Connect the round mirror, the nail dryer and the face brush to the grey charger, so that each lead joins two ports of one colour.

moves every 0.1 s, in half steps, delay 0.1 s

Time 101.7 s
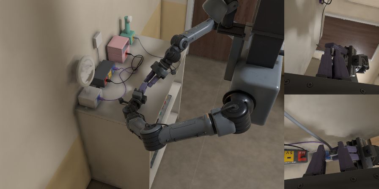C547 R502823577435568466546500411028e605764647 L499820573536500593500400500008e507775450

hold
hold
hold
hold
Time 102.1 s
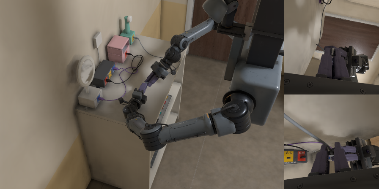C547 R502823576435568466546500411016e605764647 L499820574536500593500400500008e507775450

L500500497500500500514
hold
R498500501500500500500
L500500500
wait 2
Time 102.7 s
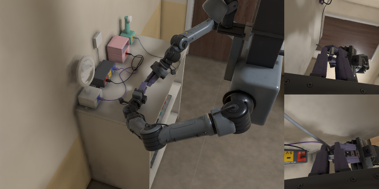C547 R502823577435568466546500411016e605764647 L499820573535500594500400500022e507775450

L493498480
L479494446
R490498503500506500500 L471486425
R472496513500516500500 L472474427
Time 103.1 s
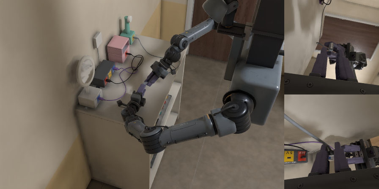C547 R502823577435568467546500411016e605764647 L496819566535500594500400500022e506774446

R456492521500526500500 L481472450
R448490527500532500500 L492486479
R445490530500534500500 L498498497
R443490531500534500500
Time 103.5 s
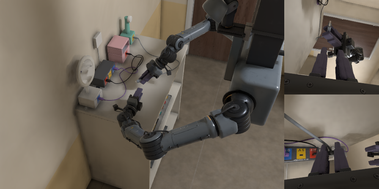C547 R492821582430569480527500404016e600765645 L493815557536500593500400500022e506770436

R443490531502534499500e449496477
R445490530502534499500e447492474
R447490528500534500500e447494471
R447490528500534500500
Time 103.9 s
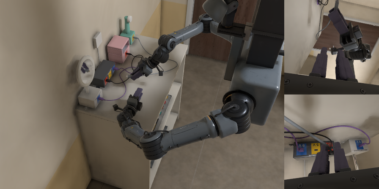C547 R480819588428569499501500400016e589765640 L493815557536500593500400500022e506770437

R447490528500534500500
R447488528500536500500
R451492528500532500500
R459494522500526500500
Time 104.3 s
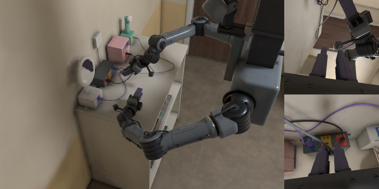C547 R468817595430569517476499403016e577765632 L493815557536500593500400500022e506770437

R473496514502518499500
R489496505
R498498501500502500500
hold
